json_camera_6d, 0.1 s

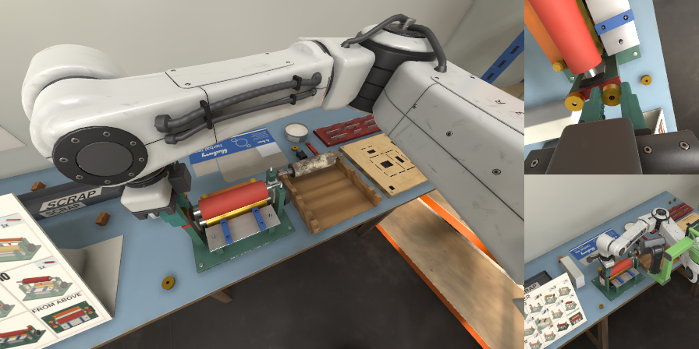R -158 74 335, 0 65 76, 20 75 -63, 24. Base. Head -25 50. Camera 479, 0 -64 -76
{"arm": {"position": [-0.158, 0.074, 0.335], "rotation": [0.980, -0.154, 0.128, 0.200, 0.748, -0.633], "gripper": 0.024}, "base": [0.000, 0.000, 0.000], "head": [-0.439, 0.870]}

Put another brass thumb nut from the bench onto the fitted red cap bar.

{"arm": {"position": [-0.158, 0.075, 0.337], "rotation": [0.980, -0.153, 0.127, 0.199, 0.748, -0.633], "gripper": 0.000}, "base": [0.000, 0.000, 0.000], "head": [-0.439, 0.870]}
